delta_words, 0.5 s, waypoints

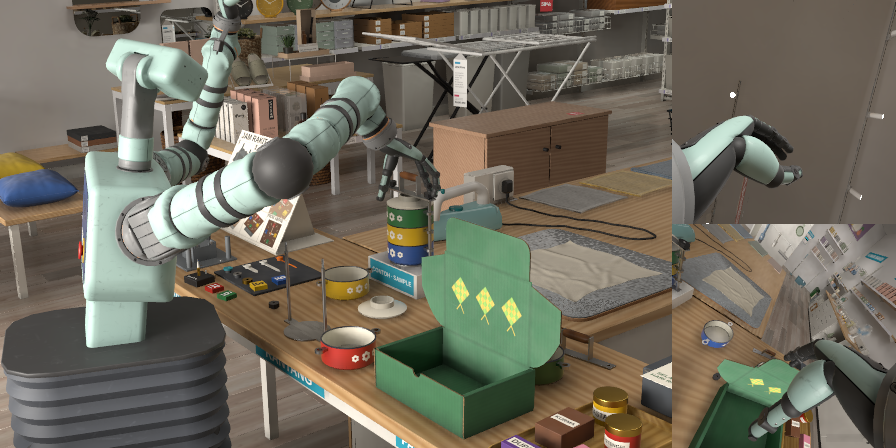R 114 448 1657, 0 100 0, 96 0 27, 81, tips 13 -10 103, 18 89 104, 3 90 105. L -202 67 2154, 74 -52 -42, 51 85 -15, 19, tips 13 -24 105, 18 -55 106, 4 -55 105. Base. Camera 812, -1 29 96, 100 4 0

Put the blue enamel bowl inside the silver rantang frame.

R left 1 L right 111 down 193 near 35 tipaway 7 cw 6 tipleft 52 open 1t500500500m500501499 B500500500
